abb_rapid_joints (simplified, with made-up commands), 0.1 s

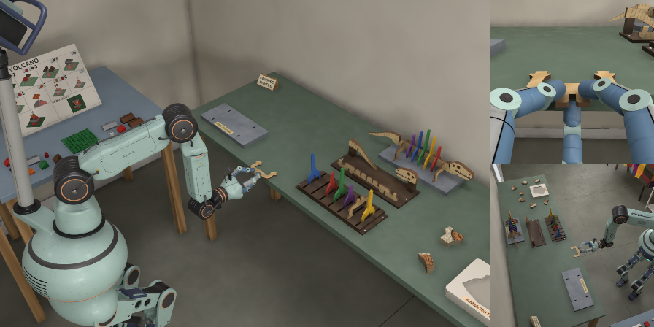R joints 36 59 115 -21 -94 125, 505 -305 -11, 97 -25 0, -21 -84 -50, 15, tips 0 -16 146, 13 8 147, -13 8 147. Torso joints 198. Base. Camera -700 -1202 1282, 61 47 -64, 58 -81 -5
MoveAbsJ [35.8,58.7,115.0,-20.8,-94.3,125.1], v10, fine, tool0;
g_MoveTo 15.4;
Set_thumb [0.0,-16.1,146.4];
Set_index [13.3,7.7,146.6];
Set_middle [-13.4,7.9,146.6];
Set_torso [198.2];
Set_base [0.0,0.0,0.0];

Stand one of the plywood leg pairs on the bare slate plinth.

g_MoveTo 7.7;
Set_thumb [0.0,-12.2,146.4];
Set_index [9.4,5.3,146.6];
Set_middle [-9.5,4.9,146.6];
